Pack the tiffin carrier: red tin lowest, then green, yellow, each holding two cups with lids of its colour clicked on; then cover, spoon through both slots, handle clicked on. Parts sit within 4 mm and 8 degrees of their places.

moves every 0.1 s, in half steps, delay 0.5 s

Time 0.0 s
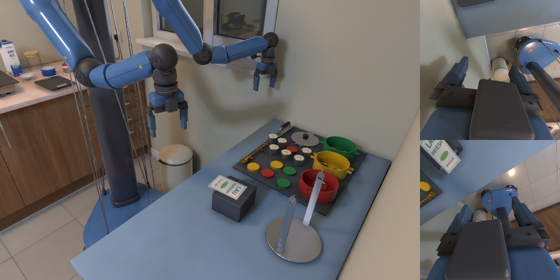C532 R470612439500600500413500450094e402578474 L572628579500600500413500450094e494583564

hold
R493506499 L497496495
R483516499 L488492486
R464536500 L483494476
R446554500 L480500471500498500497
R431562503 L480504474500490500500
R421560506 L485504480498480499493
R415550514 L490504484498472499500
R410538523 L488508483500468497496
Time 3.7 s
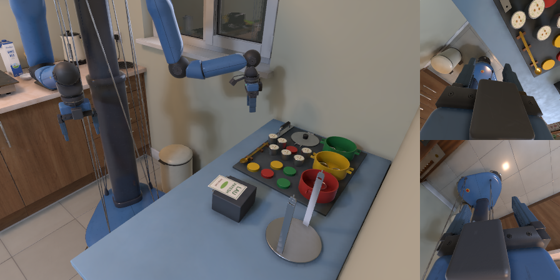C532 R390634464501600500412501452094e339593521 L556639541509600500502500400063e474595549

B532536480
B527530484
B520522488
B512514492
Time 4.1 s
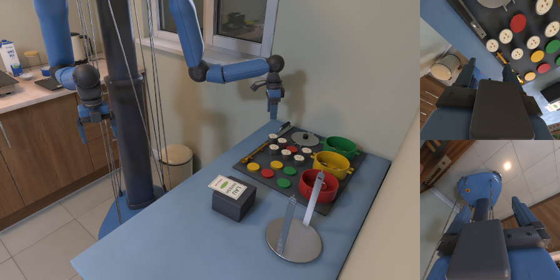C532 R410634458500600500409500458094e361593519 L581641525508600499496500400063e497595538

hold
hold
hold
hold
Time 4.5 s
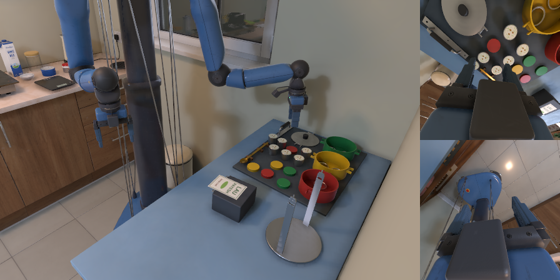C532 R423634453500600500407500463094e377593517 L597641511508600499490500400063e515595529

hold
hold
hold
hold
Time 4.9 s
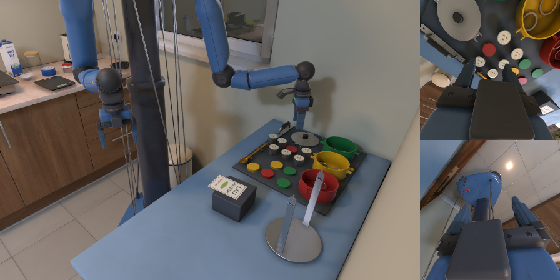C532 R424634453500600500407500463094e379593517 L598640510509600499490500401063e516595528

hold
hold
L497500500
R500510500e500510500 L500510500e500510500
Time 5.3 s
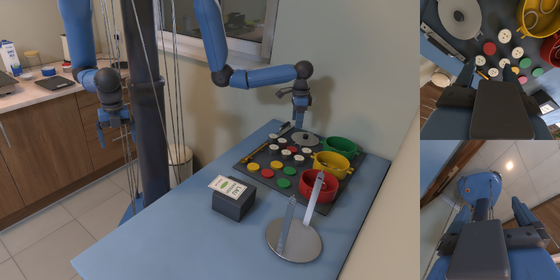C532 R424634453500600500407500463094e379593517 L598641510509600499490500401063e516595528

R503528500e500528500 L503528500e500528500
R503542500e500540500 L503542500e500540500
R500550500e499542502 L500550500e500542500
R498548499e499540502 L500548500e497542500
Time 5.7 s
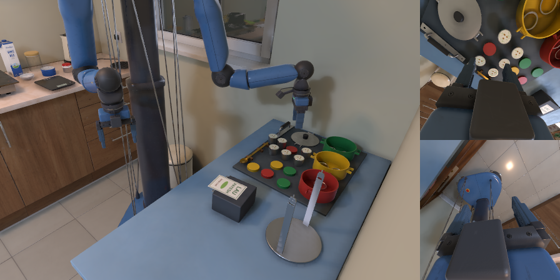C532 R424634453500600500407500463094e379593517 L598640510509600499490500401063e516595528

R497542500e500540500 L497542500e500540500
R500540500e500540500 L499538502e500540500
R500532500e501540498 L500532500e500540500
R500516500e503532497 L500518500e503532500
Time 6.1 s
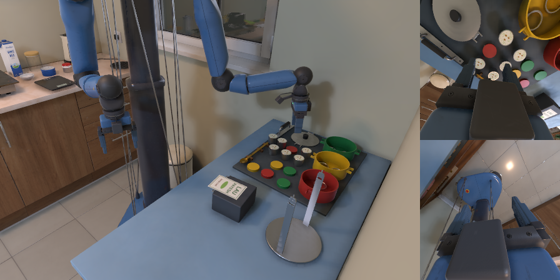C532 R424643453500600500407500463094e379600517 L598649510509600499490500401063e516602528

hold
L500498500
hold
hold
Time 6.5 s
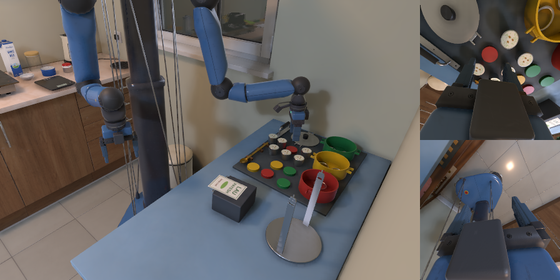C532 R424651453500600500407500463094e379609517 L598658510509600499490500401063e516611528

L500512500
L502526501
L502542501
L500554500
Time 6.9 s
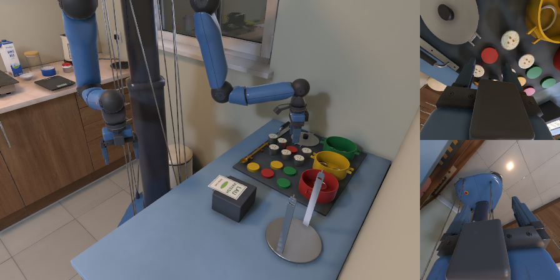C532 R424652453500600500407500463094e379611517 L598658510509600499490500401063e516613528

L500546500500498500500
L500530500
R500500500 L500514500
hold
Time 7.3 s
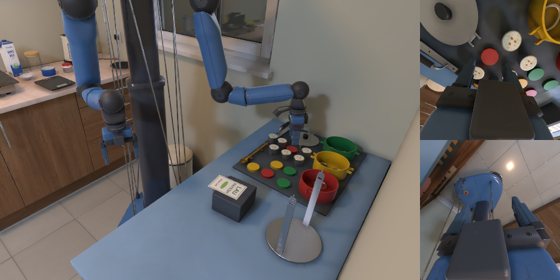C532 R424652453500600500407500463094e379611517 L598664510509600499490500401063e516613528

hold
hold
hold
L500508500
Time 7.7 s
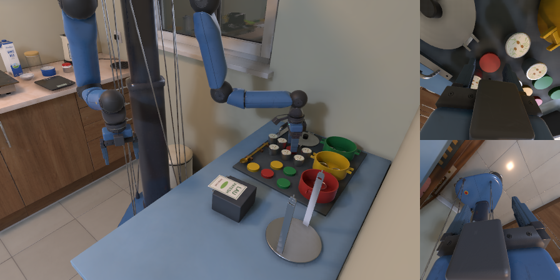C532 R424652453500600500407500463094e379611517 L598671510508600499491500400063e515613528

L500516500
L500518500
L500516500
L500510500
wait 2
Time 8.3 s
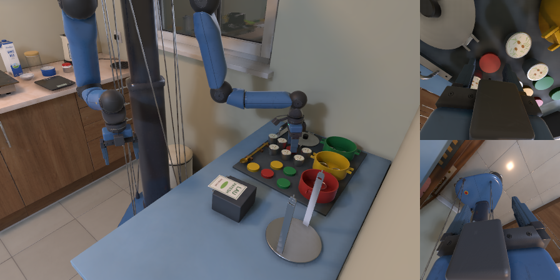C532 R424652453500600500407500463094e379611517 L598672510509600499491500400063e515613528

L500498500500502500478
hold
L500500500
hold
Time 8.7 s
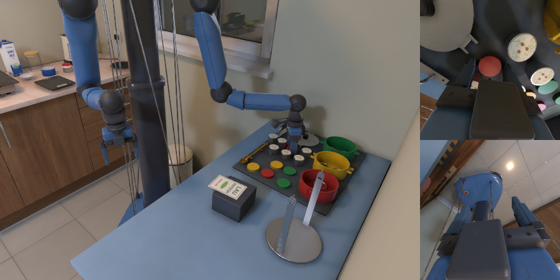C532 R424652453500600500407500463094e379611517 L598675510509600499491500400063e515613528

hold
hold
hold
hold
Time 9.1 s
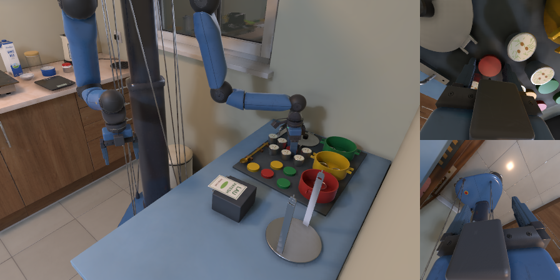C532 R424652453500600500407500463094e379611517 L598675510509600499490500401050e515613528

L500486500
L499466502
L495442506
L486426512
L470438525500506500500
L457464537502512501500
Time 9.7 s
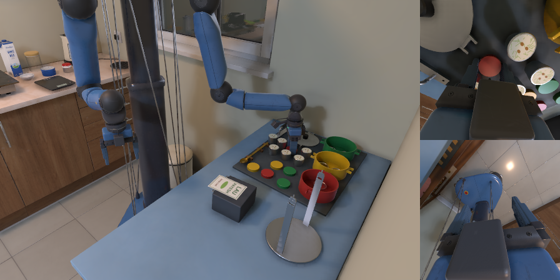C532 R424652453500600500407500463094e379611517 L598674510509600499490500401050e515613528

L460486534502512501500
L470496525500508500500
L484500513
L496500505
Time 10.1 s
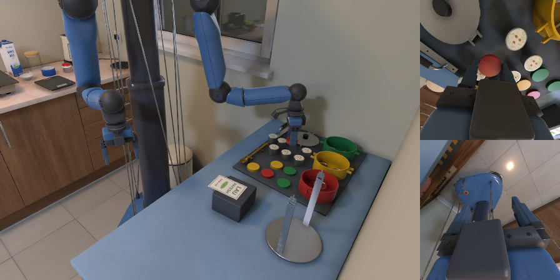C532 R424652453500600500407500463094e379611517 L595661513509600499488500401050e512614529

hold
hold
L498512499
L498526499
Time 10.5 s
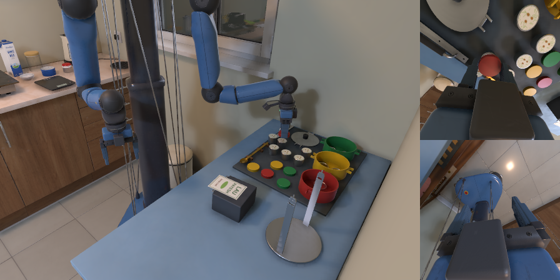C532 R424652453500600500407500463094e379611517 L588659518509600498482500402050e505615531

L500532500
L500534500
L500532500
L500526500
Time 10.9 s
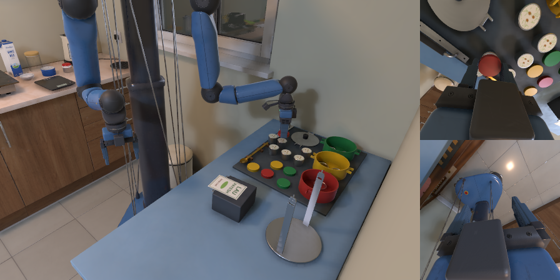C532 R424652453500600500407500463094e379611517 L588660518509600499482500402050e505615531

L500522500
L500524500
L500524500
L500522500
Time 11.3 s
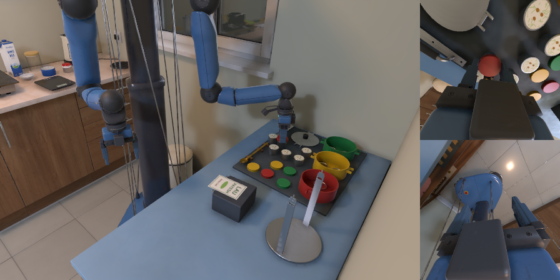C532 R424652453500600500407500463094e379611517 L588667518509600499482500402050e504615531

L500510500
L500492500
L500456500
L500424497
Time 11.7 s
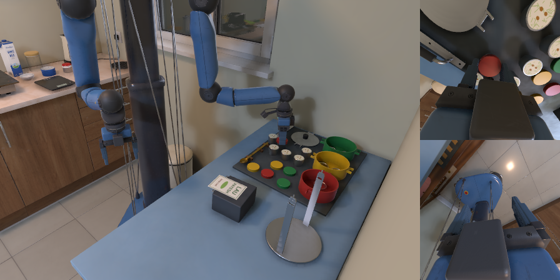C532 R423652453501600500407500463094e379610517 L588668518510599498482500402050e504615531

L500426487
L503446477
L508468473500492500500
L513486472500484500500
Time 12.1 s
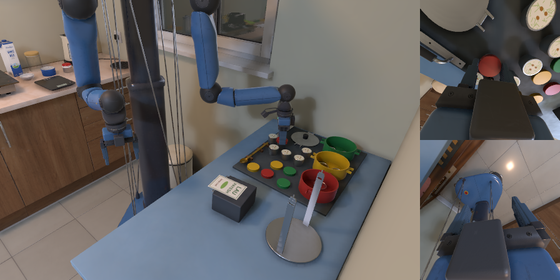C532 R424652453500600500407500463094e379611517 L589665518509600498482500402050e505615531

L517496457499476502500
L520496437499468502500
L522498425500466500500
L523498421500466500500
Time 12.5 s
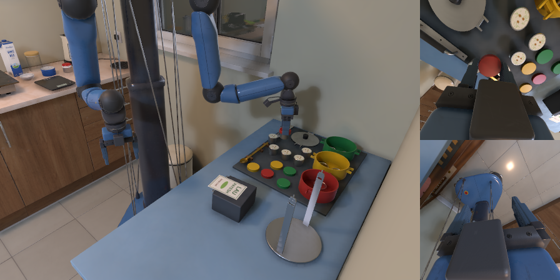C532 R423652453500600500407500463094e379611517 L589652514509600499484500401050e508615530

L524498419500464500500
L525498420498464499500
L525500420498466499500
L524500419500466500500
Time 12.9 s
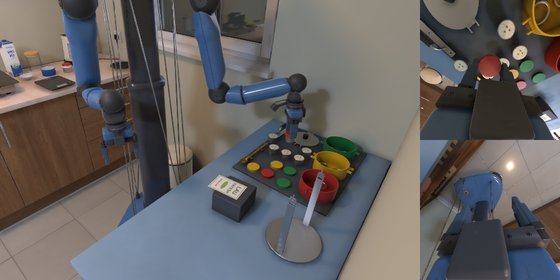C532 R424652453500600500407500463094e379611517 L594652502508600501506500400050e515613526

L524498419500466500500
L524498419498464499500
L524498419498464499500
L524498419498466499500
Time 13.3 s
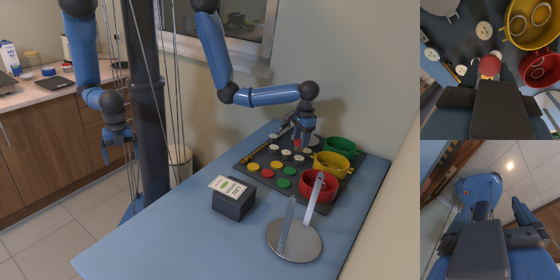C532 R424652453500600500407500463094e379611517 L599652484508600503533500405050e525609518

L524498422498466499500
L521498429500468500500
L515498446500478500500
L509498466498486499500
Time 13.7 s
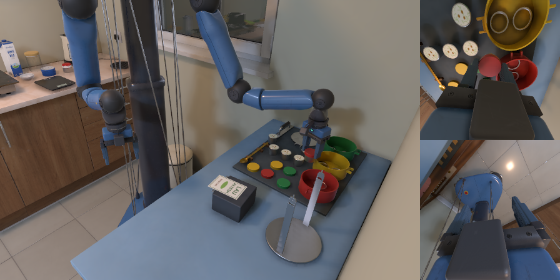C532 R424652453500600500407500463094e379611517 L605652466507600505557501418050e535603507

L504498485
hold
hold
hold
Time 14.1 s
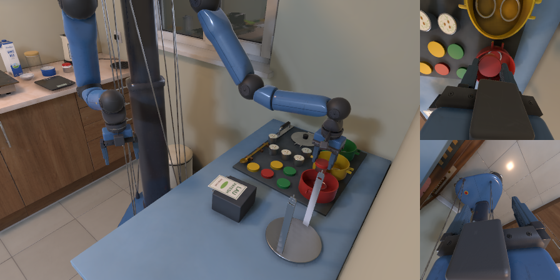C532 R424652453500600500407500463094e379611517 L610652451505600507574501432050e543593496

hold
L500510500500498500500
L500522500
L498538499
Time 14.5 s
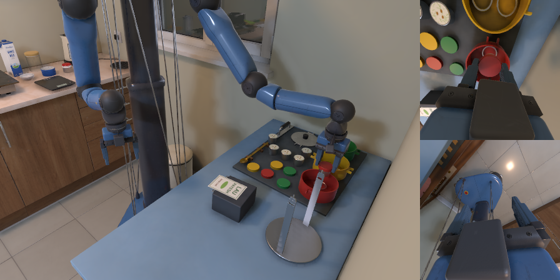C532 R424652453500600500407500463094e379611517 L610652449506600507576500434050e544592495

L498552499
L500550500
L500538500
L500526500
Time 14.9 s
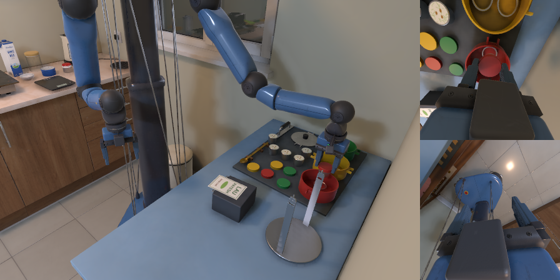C532 R424652453500600500407500463094e379611517 L610654449506600507576500435050e544592494

L499520502
L499510502
hold
hold
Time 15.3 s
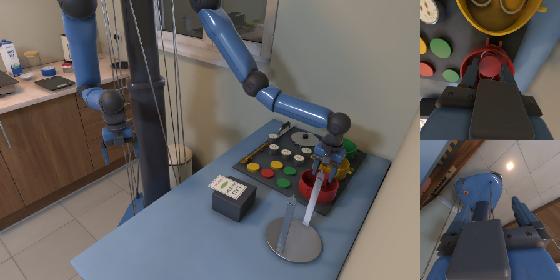C532 R424652453500600500407500463094e379611517 L610665449506600507576500435050e545590493

hold
L500502500502500501510
L500502500500500500508
L500502500499500502500
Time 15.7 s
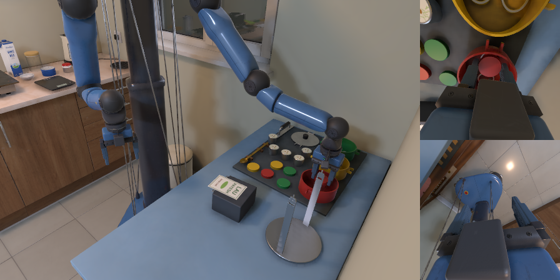C532 R424652453500600500407500463094e379611517 L610667449506600507576500435050e546590493

hold
L500500500500500500500
hold
L500490500
L500478500
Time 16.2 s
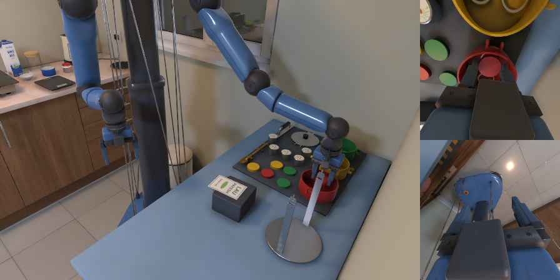C532 R424652453500600500407500463094e379611517 L610667449506600507576500435051e546589493

L493464502
L484450507
L477454510500504500500
L474470510499508502500
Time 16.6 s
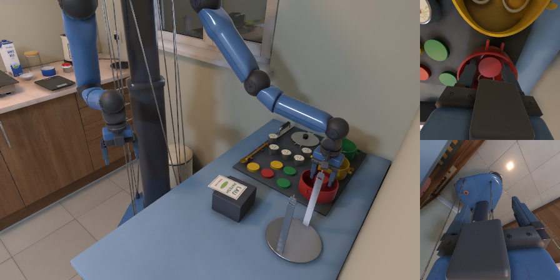C532 R424652453500600500407500463094e379611517 L610667449505600507576500435058e546590493

L464484512500516503500
L449490518499526504500
L433498526499530504500
L422506530499532504500
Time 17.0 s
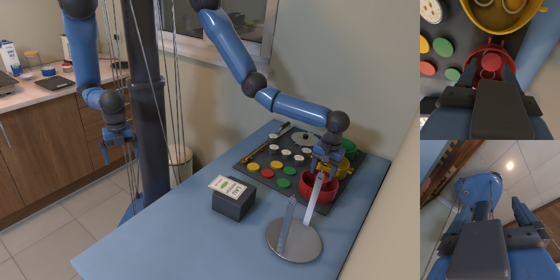C532 R424652453500600500407500463094e379611517 L608658450506600506576500435058e541594496

L421514529497532503503
L427522526497530503500
L433530526499530504500
L433540526499532504500
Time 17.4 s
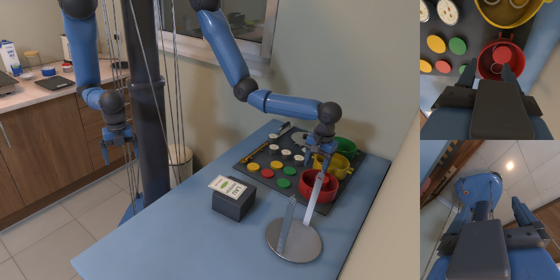C532 R424652453500600500407500463094e379611517 L600655452505600505567500426058e536600500

L430546526499532504500
L430546526499530504500
L441538522497526503500
L459526516497518503500
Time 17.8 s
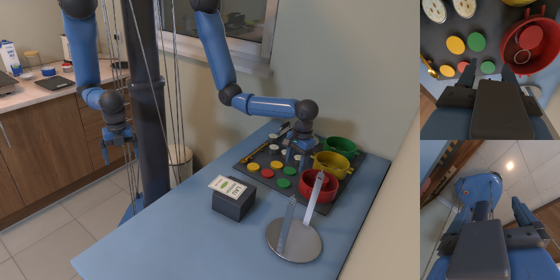C532 R424652453500600500407500463094e379611517 L582659459503600502545500411061e519610512

L478514508499510502500
L493506502
hold
hold
